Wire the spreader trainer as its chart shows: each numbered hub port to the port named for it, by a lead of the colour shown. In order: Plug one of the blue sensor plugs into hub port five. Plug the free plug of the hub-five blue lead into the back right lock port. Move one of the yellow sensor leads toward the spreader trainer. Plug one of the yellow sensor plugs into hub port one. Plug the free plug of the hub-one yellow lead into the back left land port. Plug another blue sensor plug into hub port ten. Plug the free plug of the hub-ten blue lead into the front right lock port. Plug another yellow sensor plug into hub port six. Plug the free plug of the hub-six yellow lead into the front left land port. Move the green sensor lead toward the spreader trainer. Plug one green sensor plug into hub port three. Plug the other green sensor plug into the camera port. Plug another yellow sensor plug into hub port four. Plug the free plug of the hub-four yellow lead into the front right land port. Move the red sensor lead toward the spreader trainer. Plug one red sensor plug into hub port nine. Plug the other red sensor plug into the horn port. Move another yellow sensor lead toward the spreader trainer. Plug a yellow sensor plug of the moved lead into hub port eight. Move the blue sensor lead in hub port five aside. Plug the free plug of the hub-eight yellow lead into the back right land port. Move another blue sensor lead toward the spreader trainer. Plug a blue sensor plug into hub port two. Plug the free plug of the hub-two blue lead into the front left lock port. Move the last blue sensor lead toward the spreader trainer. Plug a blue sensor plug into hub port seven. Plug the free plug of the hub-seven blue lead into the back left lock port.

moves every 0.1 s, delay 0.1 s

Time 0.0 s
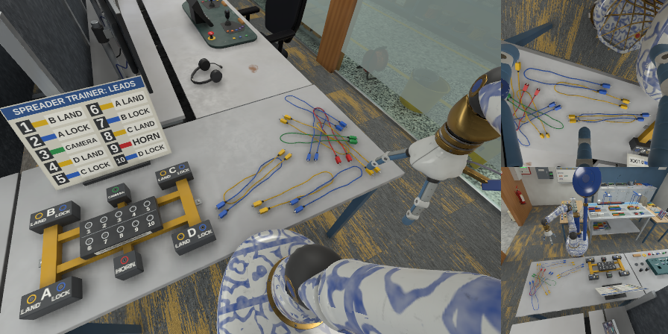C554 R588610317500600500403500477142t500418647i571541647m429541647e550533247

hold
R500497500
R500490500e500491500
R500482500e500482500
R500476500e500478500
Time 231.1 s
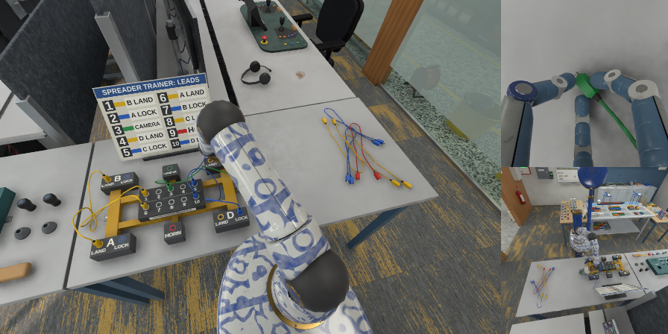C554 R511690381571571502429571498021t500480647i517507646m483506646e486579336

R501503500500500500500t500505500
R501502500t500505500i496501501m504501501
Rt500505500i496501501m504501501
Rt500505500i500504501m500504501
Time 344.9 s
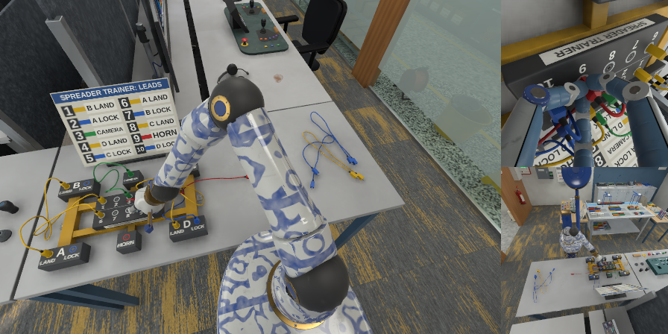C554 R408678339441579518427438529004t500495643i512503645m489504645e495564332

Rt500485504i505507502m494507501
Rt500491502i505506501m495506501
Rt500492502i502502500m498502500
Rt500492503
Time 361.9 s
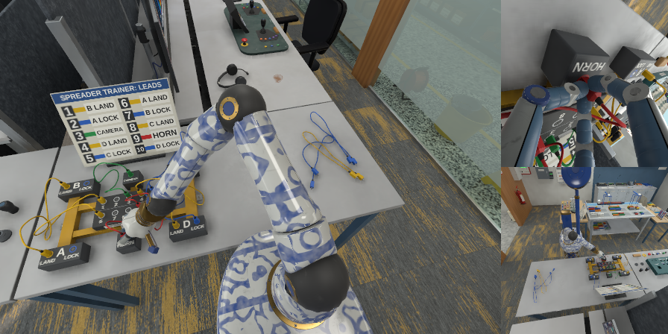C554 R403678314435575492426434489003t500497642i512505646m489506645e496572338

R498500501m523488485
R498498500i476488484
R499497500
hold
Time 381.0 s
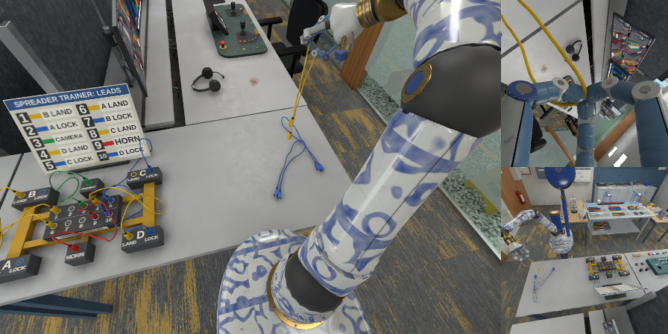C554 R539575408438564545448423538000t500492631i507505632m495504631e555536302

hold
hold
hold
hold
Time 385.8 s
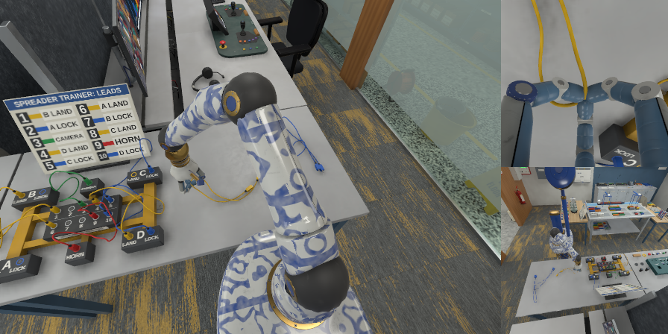C554 R446681361500600500405500470000t500492631i507505632m495504631e501564335

R491511497500497500500
R494507498501498500500
R496504499501498500500
R499502500
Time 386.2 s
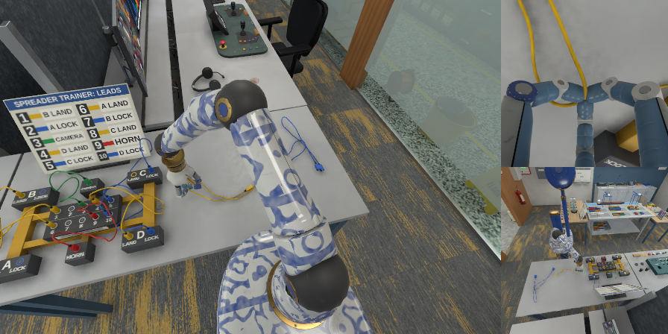C554 R442685360500600500406500465000t500492631i507505632m495504631e497568336

hold
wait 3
Rt500508495
Rt500499504i496497501m502498502
Rt500476516i519510516m479511517
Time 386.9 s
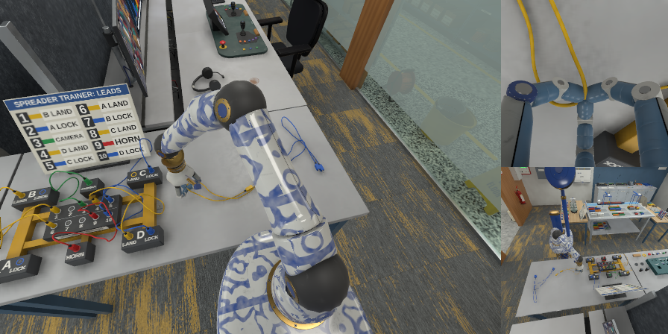C554 R442686360500600500406500465000t500492632i507505632m495504631e496568336

Rt500448518i544524519m452527519
Rt500441512i553530513m447530513
Rt500454500i546526500m455526500
Rt500474496i528516494m473515495
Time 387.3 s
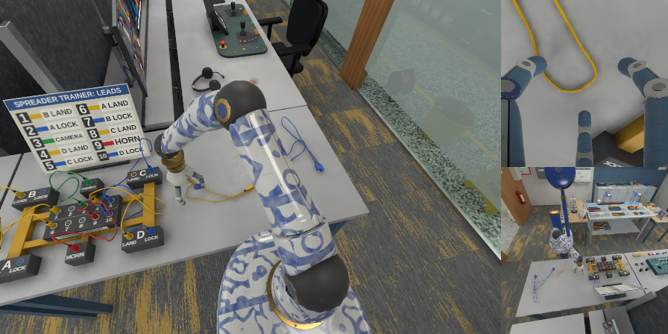C554 R442686360500600500406500465106t500437651i551530653m448530652e496568336

Rt500487496
hold
R500497500t500503499i499499499m501500499
R500485500t500511500i493496500m507496500
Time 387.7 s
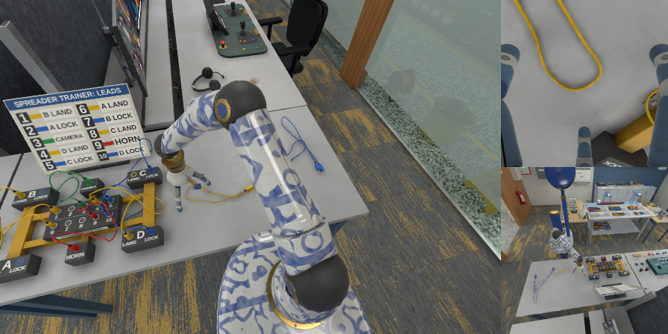C554 R442686360500600500406500465142t500419647i571541647m430540647e496568336

R500471499t500514500i490494500m509495500
R503458499500500499500i491495499m509495499
R507452499501499496500t500506499i491495499m508495499
R517458498504499490500t500504500i491495500m509495500
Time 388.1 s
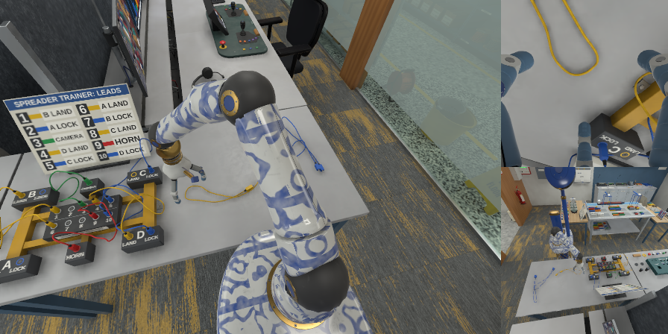C554 R442672360501600501406501465120t500433647i559534647m441534647e499562333

R525468496506499485500t500504500i490494500m510494500
R529479495507498482500t500505500i489494500m510494500
R530487496508498481500t500507500i490494500m510495500
R531492496508498481500t500508500i490494500m510494500
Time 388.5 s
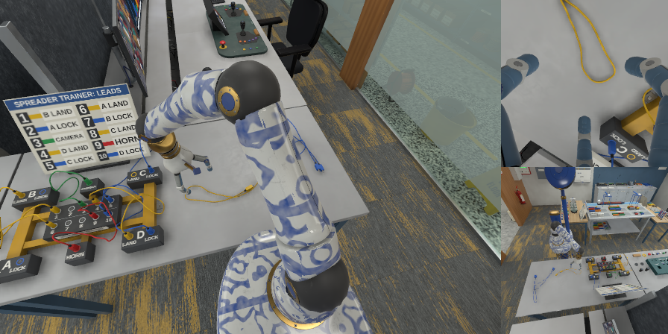C554 R454659359522597510410524464098t500439647i547527647m452528647e500552324

R531492496507498481500t500508500i490494500m510494500
R531493496507499481500t500508500i490494500m510494500
R530493496508499482500t500508500i490494500m510494500
R529494496507499482500t500509500i490494500m511494500e491501495
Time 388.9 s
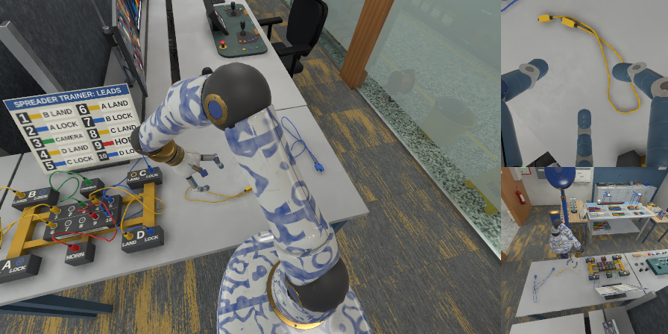C554 R468656357546587521420550466073t500449647i536520647m464521647e496550318

R527494496506499483500t500512500i489494500m511494500e492503497
R521496498505499487500t500512500i489494500m511494500
R514497498504499491500t500512500i489494500m511494500
R507498499502500495500t500512500i495497500m505497500
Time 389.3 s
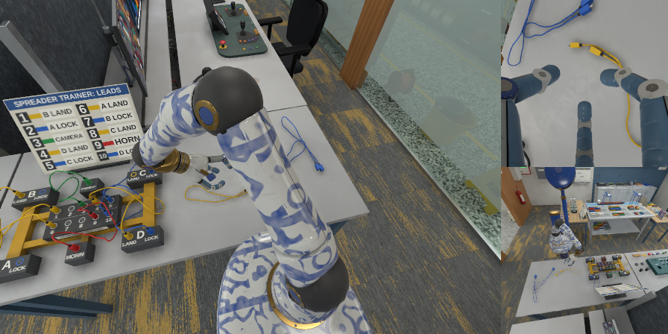C554 R478653356561574528433568470045t500463647i523513647m476514647e493550316

Rt500512500i496497500m505497500
R500500500500500499500t500509500i499499500m502499500
Rt500503498i493496497m508495497
R501500500500499500500t500502500i499500500m501499500
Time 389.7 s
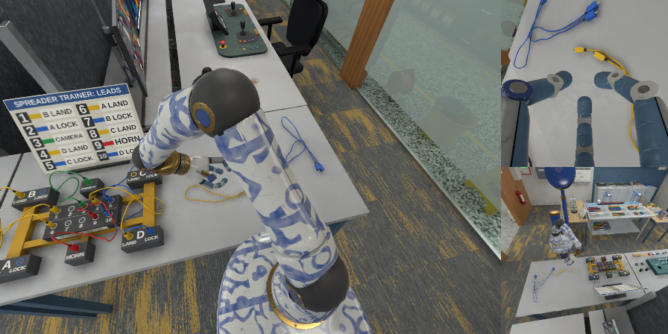C554 R479653356564571529435570470028t500476647i518510647m482511647e492551316

R503501501500496501500t500503500i497499499m503498499
R505503502499493501500t500509498i492496496m508495496
R508504503499489501500t500501500i501501500m498501500
R510506504499486501500t500500501i503502502
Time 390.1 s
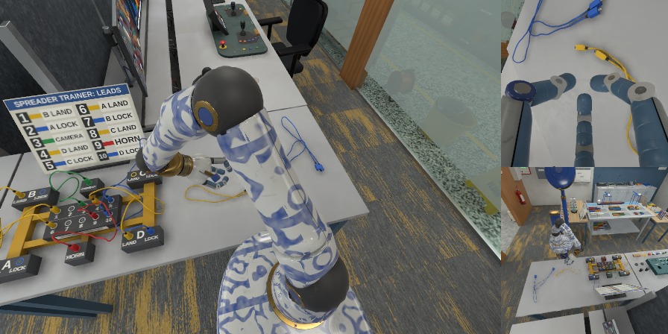C554 R481654357561572533437569465014t500482645i512507644m489506644e493550315

R511506504500484501500
R511507504500483501500i503501501
R511507505501483501500
R512506504501483500500
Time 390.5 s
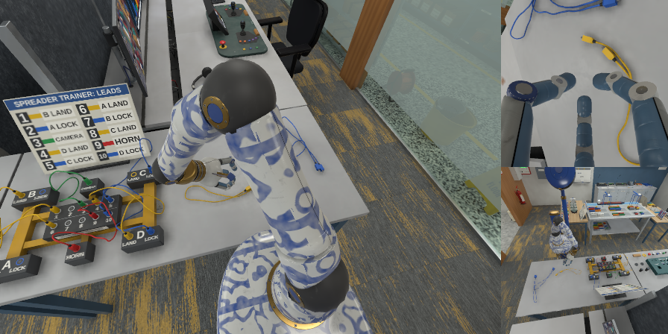C554 R485657359550573546447569451023t500480647i517510647m483510646e497546313

R510506504501484499500
R509506503502487499500
R507504503502490499500
R505502502501493499500
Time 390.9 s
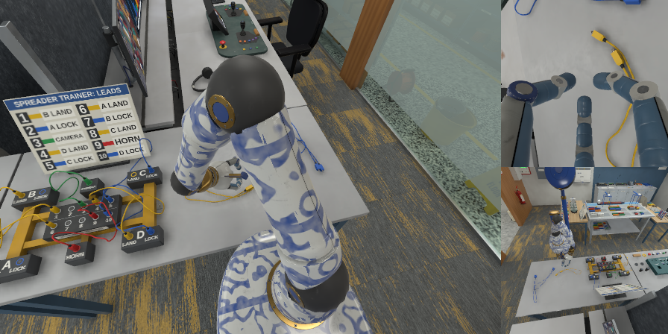C554 R489659361540571558459570442024t500480647i517510646m483510646e499543311

R503501501
R501501500500499500500
R500500500
hold
